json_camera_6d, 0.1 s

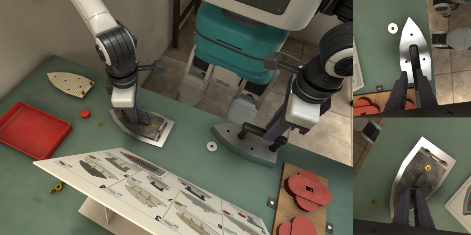R -128 -4 631, -4 52 85, 2 85 -52, 9. L 237 36 526, -4 52 86, 40 -78 49, 21. Base. Camera 580, 4 -52 -86
{"right": {"position": [-0.128, -0.004, 0.631], "rotation": [0.999, -0.002, 0.044, 0.025, 0.853, -0.521], "gripper": 0.009}, "left": {"position": [0.237, 0.036, 0.526], "rotation": [-0.916, -0.360, 0.175, 0.398, -0.777, 0.487], "gripper": 0.021}, "base": [0.000, 0.000, 0.000]}

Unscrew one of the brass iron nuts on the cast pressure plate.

{"right": {"position": [-0.128, -0.005, 0.632], "rotation": [0.981, 0.183, -0.069, -0.192, 0.833, -0.519], "gripper": 0.015}, "left": {"position": [0.237, 0.036, 0.526], "rotation": [-0.916, -0.360, 0.176, 0.399, -0.777, 0.487], "gripper": 0.021}, "base": [0.000, 0.000, 0.000]}
